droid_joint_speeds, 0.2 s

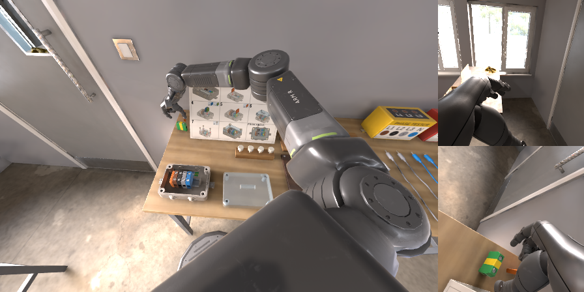R joints 96 27 -110 65 95 -49 -10, 630 -166 100, 2 -27 -96, 71 69 -18, 42, tips 15 8 125, 15 86 126, 6 44 74, -10 40 66, -21 39 59. L joints 77 122 -31 139 75 -71 102, 295 445 448, 74 -9 -66, -40 -86 -33, 96, tips 15 12 123, 21 -106 124, 4 -106 125, -13 -107 122, -28 -104 102. Torso joints 348. Base. Head -32 50. Camera 59 -40 555, 53 -34 -78, -54 -84 1

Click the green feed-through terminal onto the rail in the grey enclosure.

[-0.03, 0.00, 0.00, -0.02, -0.01, 0.02, -0.01, 0.56, 0.000, 0.000, 0.000, 0.000, 0.000, 0.000, 0.000, 0.000, 0.000, 0.000, 0.000, 0.000, 0.000, 0.000, 0.000, 0.00, 0.00, 0.00, 0.00, 0.00, 0.00, 0.00, 0.00, 0.000, 0.000, 0.000, 0.000, 0.000, 0.000, 0.000, 0.000, 0.000, 0.000, 0.000, 0.000, 0.000, 0.000, 0.000, 0.000, 0.000, 0.000, 0.00, 0.00, 0.00]
